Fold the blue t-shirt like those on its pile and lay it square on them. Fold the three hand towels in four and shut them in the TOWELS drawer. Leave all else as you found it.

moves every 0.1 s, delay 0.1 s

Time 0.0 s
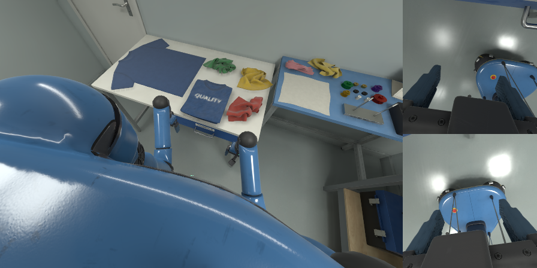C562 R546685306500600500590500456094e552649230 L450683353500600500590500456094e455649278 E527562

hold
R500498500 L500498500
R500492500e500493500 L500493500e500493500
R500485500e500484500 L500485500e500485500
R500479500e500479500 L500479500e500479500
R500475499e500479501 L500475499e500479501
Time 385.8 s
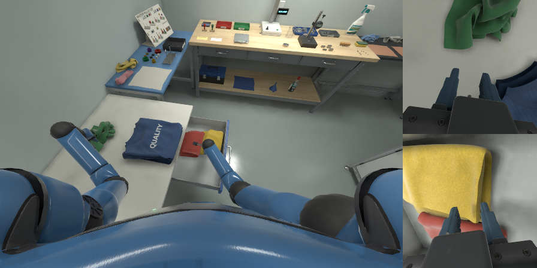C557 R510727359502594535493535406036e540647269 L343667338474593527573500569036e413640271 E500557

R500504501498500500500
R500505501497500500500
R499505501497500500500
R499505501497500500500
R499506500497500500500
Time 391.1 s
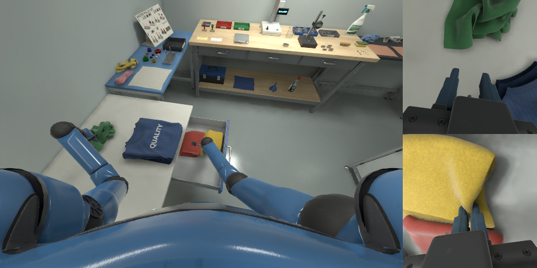C557 R507732358501597526497526403008e537643276 L343667338474593527573500569036e413640271 E500557

R493499494507495501500
R492499493507495501500
R493499494506495500505
R495499494506496500500
R496501496505498501500
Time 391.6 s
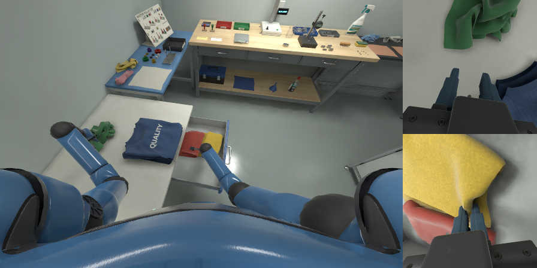C557 R503732355498593537506537407008e539647268 L343667338474593527573500569036e413640271 E500557

R498504497503499500500
R499504499502499500500
R499504499502500500500
R500503499
R500501499
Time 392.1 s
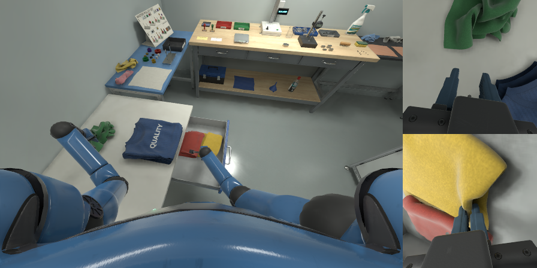C557 R502733354497590543508543410008e540648265 L343667338474593527573500569036e413640271 E500557

hold
hold
R500500500500500500522
hold
hold
hold
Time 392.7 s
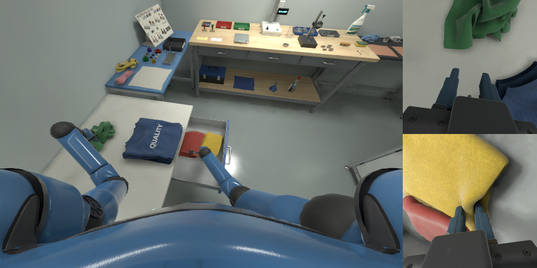C557 R502734353497590543508543410026e540648265 L343667338474593527573500569036e413640271 E500557

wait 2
R500499499
R500496496
R499493493
R499490492500500501500
R499488493499500501500
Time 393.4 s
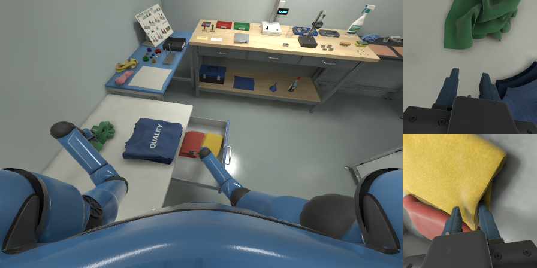C557 R502732352497590543508543410030e541649262 L343667338474593527573500569036e413640271 E500557

R500486495499501500500
R501482497499501500500
R504478497498502500500
R506475497498502500500
R507471497498502500500
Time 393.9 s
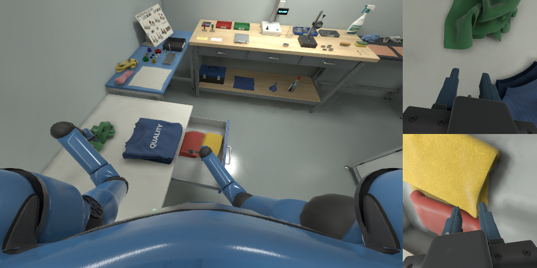C557 R503723349497591541506541409030e543650258 L343667338474593527573500569036e413640271 E500557

R509469496497502500500
R511468496497502500500
R512467497498503499500
R516466497498502499500
R519466497498502500500
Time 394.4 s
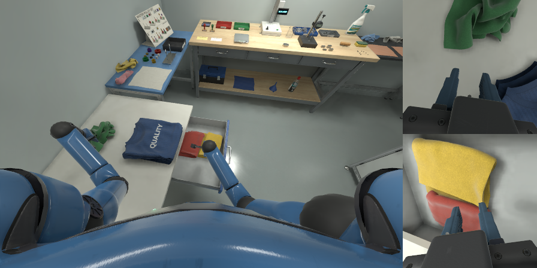C557 R508706347499593537502537407030e546651255 L343667338474593527573500569036e413640271 E500557

R521468497498502500500
R523469497498502500500
R524471498
R524474498498502499500
R524477499
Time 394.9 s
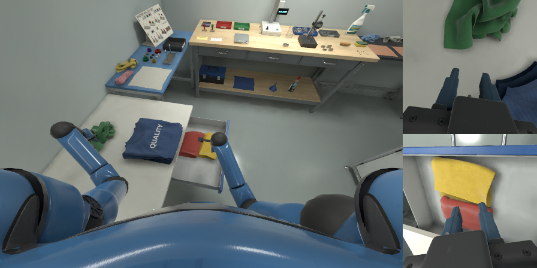C557 R520688346499594534499534406030e548651253 L343667338474593527573500569036e413640271 E500557

R523479499499501500500
R520482499499501500500
R518485499
R516488499499501499500
R514490500499501500500
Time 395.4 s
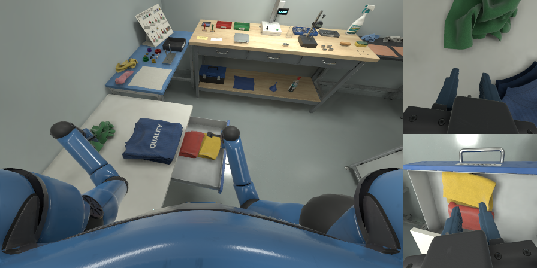C557 R531677345500595532497532405030e550651254 L343667338474593527573500569036e413640271 E500557

R512491500499501500500
R510492500
R506496500
hold
hold
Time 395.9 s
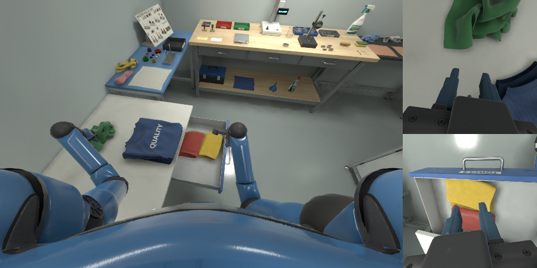C557 R537673345501595531496531405030e550651255 L343667338474593527573500569036e413640271 E500557

L498502500500500500494
L495505500500499500500
L493508501
L491510501499499499500
L488512502499498499500
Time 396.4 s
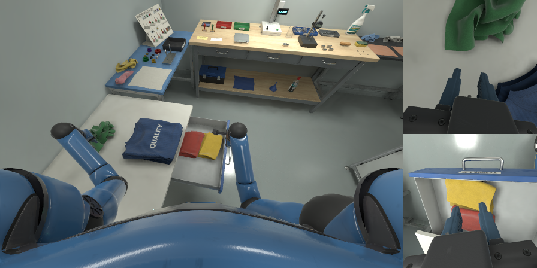C557 R537673345501595531496531405030e550651255 L340670338474593527572500569030e412640271 E500557

L486515502
L484518502500498500500
L483519502499497499500
L482519503499497499500
L482520503499497499500
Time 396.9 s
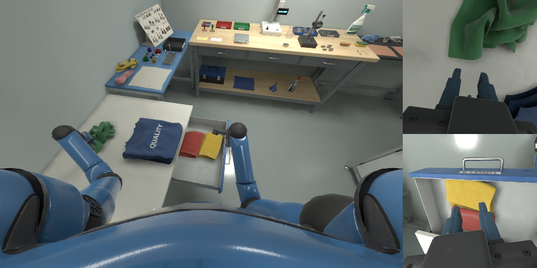C557 R537673345501595531496531405030e550651255 L332679339475594524569500573030e407637273 E500557

L484518502500497499500
L485515502500498500500
L488513502499498500500
L490510501
L493508501500499500500
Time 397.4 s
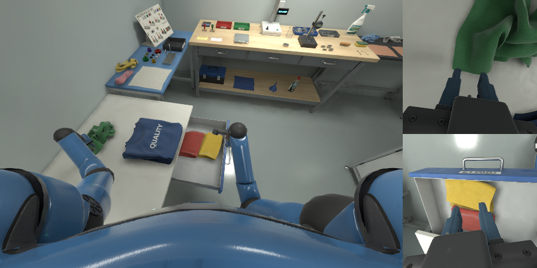C557 R537673345501595531496531405030e550651255 L324688340475595521565500576030e401631277 E500557

L495506501
L497503500
hold
hold
hold
hold
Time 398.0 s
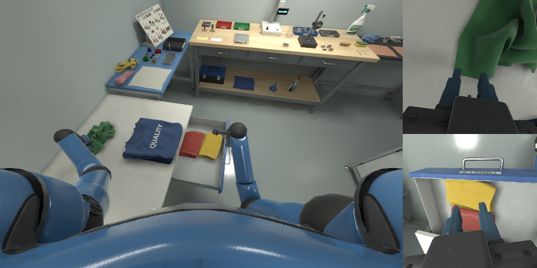C557 R537673345501595531496531405030e550651255 L321691341475594521565500576030e398629278 E500557

L500502500
L500506500
L499509501500499500500
L498512501
L498515501
L498517500
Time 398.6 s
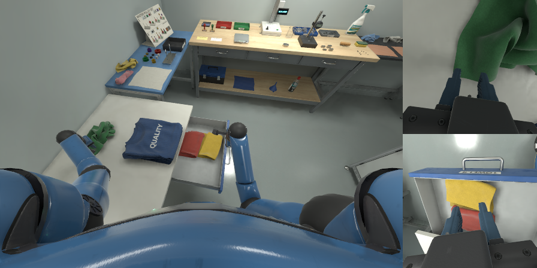C557 R537673345501595531496531405030e550651255 L321694341475594521564500577030e397628279 E500557

L498516501
L499514501
L499510500
L499506500
L500503500
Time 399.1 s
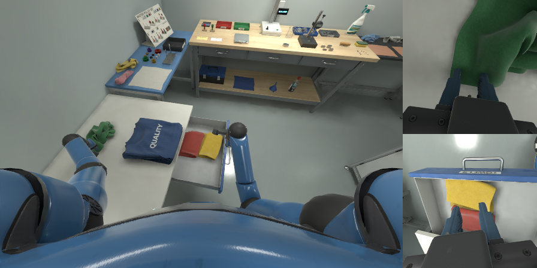C557 R537673345501595531496531405030e550651255 L320703341475595521564500576030e395625281 E500557

hold
hold
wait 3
L499500499
hold
hold
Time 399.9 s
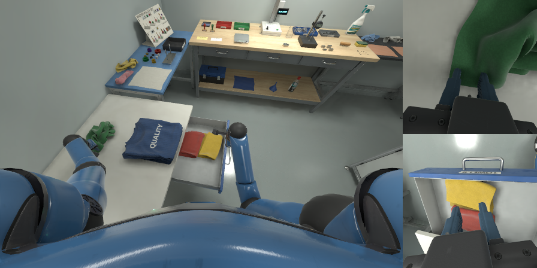C557 R537673345501595531496531405030e550651255 L320704341475594521564500577030e394625281 E500557

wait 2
L500501500
L500502500
L500502501
L500502501500500499497
L499501500500500500490
